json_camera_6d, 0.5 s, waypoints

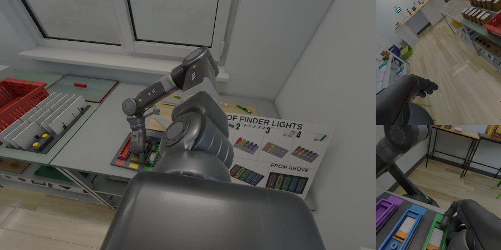R -154 135 641, 36 70 62, -21 71 -67, 25, tips 16 18 107, 17 74 108, 6 43 72, -10 42 62, -22 39 57. L -525 143 -55, -4 68 73, 99 14 -7, 96, tips 15 12 123, 21 -106 124, 4 -106 125, -13 -107 122, -28 -104 102. Base. Head -81 47. Camera 602, 4 -68 -74
{"right": {"position": [-0.154, 0.135, 0.641], "rotation": [0.909, -0.107, -0.402, -0.214, 0.709, -0.672], "gripper": 0.025, "thumb": [0.016, 0.018, 0.107], "index": [0.017, 0.074, 0.108], "middle": [0.006, 0.043, 0.072], "ring": [-0.010, 0.042, 0.062], "little": [-0.022, 0.039, 0.057]}, "left": {"position": [-0.525, 0.143, -0.055], "rotation": [0.151, -0.722, 0.675, 0.988, 0.138, -0.074], "gripper": 0.096, "thumb": [0.015, 0.012, 0.123], "index": [0.021, -0.106, 0.124], "middle": [0.004, -0.106, 0.125], "ring": [-0.013, -0.107, 0.122], "little": [-0.028, -0.104, 0.102]}, "base": [0.000, 0.000, 0.000], "head": [-1.420, 0.819]}

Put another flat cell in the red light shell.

{"right": {"position": [-0.149, 0.068, 0.656], "rotation": [0.943, -0.232, -0.239, 0.009, 0.734, -0.679], "gripper": 0.029, "thumb": [0.016, 0.016, 0.107], "index": [0.016, 0.078, 0.108], "middle": [0.006, 0.043, 0.074], "ring": [-0.010, 0.040, 0.065], "little": [-0.021, 0.039, 0.058]}, "left": {"position": [-0.524, 0.144, -0.056], "rotation": [0.151, -0.722, 0.675, 0.988, 0.138, -0.074], "gripper": 0.096, "thumb": [0.015, 0.012, 0.123], "index": [0.021, -0.106, 0.124], "middle": [0.004, -0.106, 0.125], "ring": [-0.013, -0.107, 0.122], "little": [-0.028, -0.104, 0.102]}, "base": [0.000, 0.000, 0.000], "head": [-1.419, 0.819]}
